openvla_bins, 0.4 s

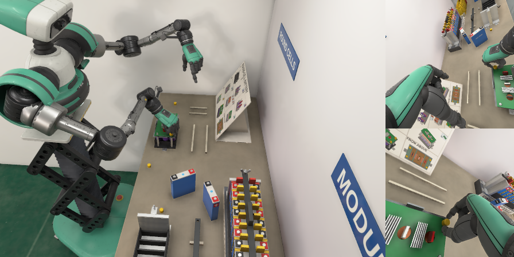R -102 18 1333, -1 76 65, 95 22 -23, 9, tips 15 30 125, 16 63 126, 6 45 63, -10 43 56, -22 42 51. L -11 -251 1311, 0 74 67, -48 -59 65, 69, tips 15 12 123, 16 -101 125, 7 -43 74, -10 -40 66, -21 -39 59. Base. Camera 1785, 1 -76 -65

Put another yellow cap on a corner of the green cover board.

123 124 115 128 128 128 54 128 124 128 128 132 128 128 127 134 128 127 133 129 126 132 128 128 128 128 128 128 186 128 128 128 128 128 128 128 128 128 128 128 128 128 128 128 128 128 128
